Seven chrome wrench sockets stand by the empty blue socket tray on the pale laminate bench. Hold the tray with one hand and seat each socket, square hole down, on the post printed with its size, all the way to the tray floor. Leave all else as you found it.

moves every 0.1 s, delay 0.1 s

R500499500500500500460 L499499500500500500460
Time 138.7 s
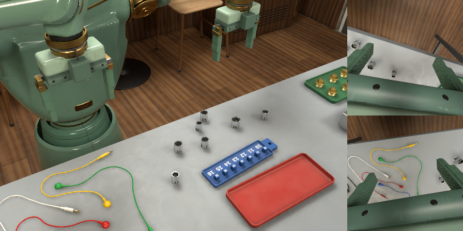C541 R454600377500600500582500557110e386550357 L540609446500600501582500558110e546567517

R505503497504505499460 L496500493500504500460
R513509492510514497460 L490502480500509500460e505497480
R520514487515521495460 L484504466500515500460
R524516484518524494460 L479505456500519500461
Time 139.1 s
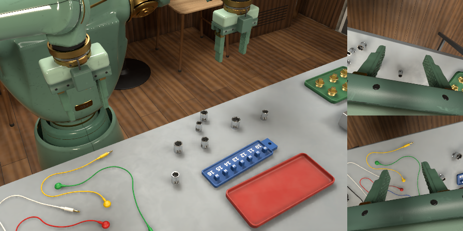C541 R458602374503600509589493545044e386554355 L538610441500600501587500550056e547565513

R525515484518525494470 L476505452499522500500
R526515483518525494500 L476505450499523500500
R527515482519526493500 L476505449499523500500
R527515482519526493500 L475506449499523500500
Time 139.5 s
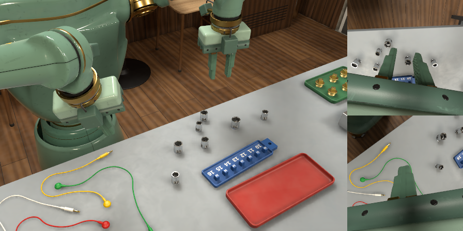C541 R468608368516594529597480512000e388567350 L529612423500600501597500524031e548561492

R527514482519526493500 L475506450499523500500
R527514482519526493500 L476505450499522500500
R527514481519526493500 L475505449498523500500
R527514480518526493500 L475505449498523500500
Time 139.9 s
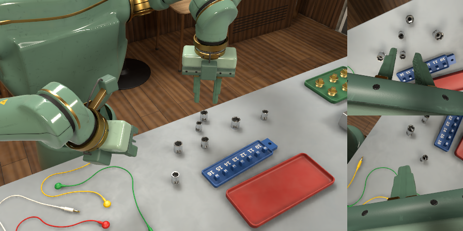C541 R481615359542579545589474463000e388581348 L517615398500600502599501486031e543561469

R528513479518526494500 L476505450499523500500
R528513479519526494500 L476505450499523499500
R527513479519526493500 L476506450498522499500
R527513478519526493500 L476505450498522499500
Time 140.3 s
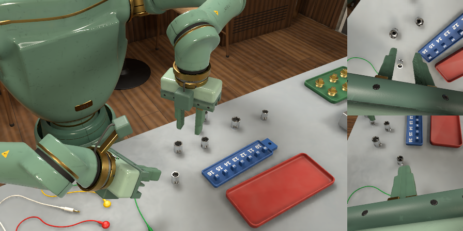C541 R491621351562565545570481431000e389594348 L508618379500600501591501458031e533566447

R525512479517525494500 L479504456499520500500
R522511481515522494500 L484504465499516500500
R515506487510515495500 L490502479499510499500
R507502495504507498500
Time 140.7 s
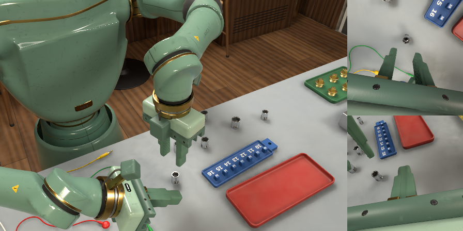C541 R503627341582547533537499407000e391605350 L499620360499600501574502432031e517572431

hold
L500499500499500500500
hold
hold
